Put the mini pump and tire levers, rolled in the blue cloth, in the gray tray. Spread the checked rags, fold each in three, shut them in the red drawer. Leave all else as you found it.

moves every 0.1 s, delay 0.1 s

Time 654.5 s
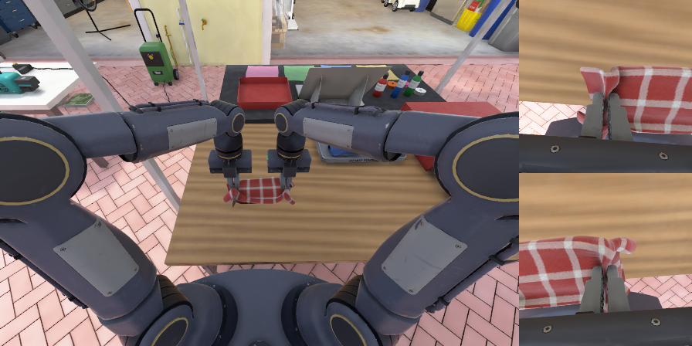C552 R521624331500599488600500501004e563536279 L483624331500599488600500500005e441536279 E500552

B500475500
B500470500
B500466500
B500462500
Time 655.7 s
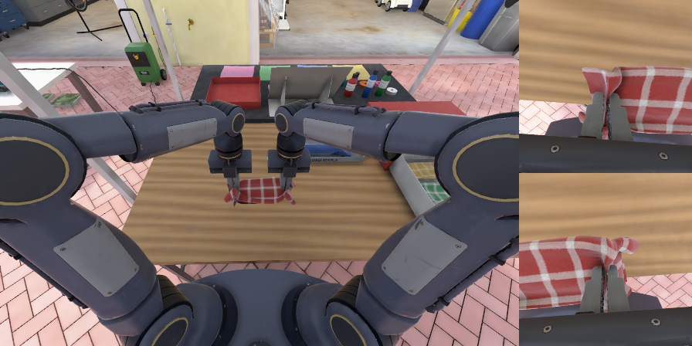C552 R521624331500599488600500501004e563536279 L483624331500599488600500500005e441536279 E500552

B500428499
B500428500
B500426500
B500424500
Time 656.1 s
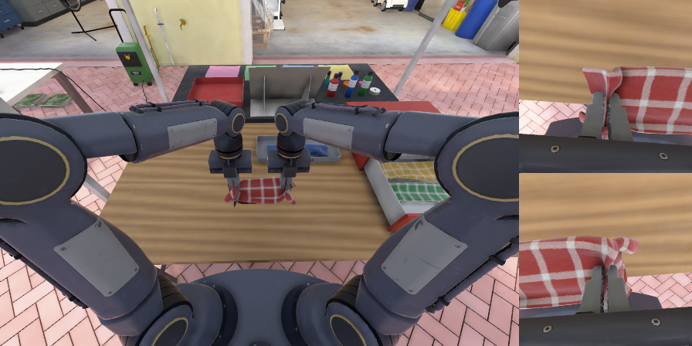C552 R521624331500599488600500501004e563536279 L483624331500599488600500500005e441536279 E500552

B500422499
B500422499
B500421500
B499422500
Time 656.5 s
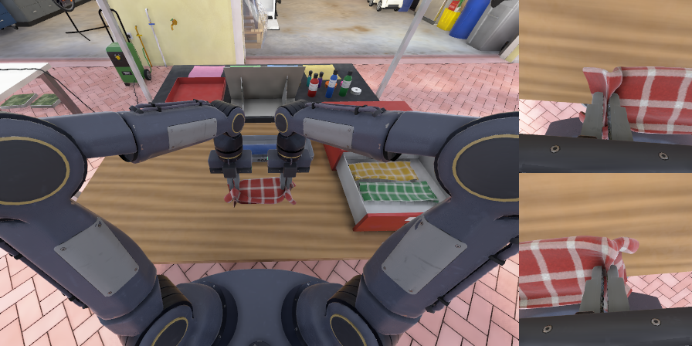C552 R521624331500599488600500501004e563536279 L483624331500599488600500500005e441536279 E500552

B499420500
B500420500
B500421500
B500422499
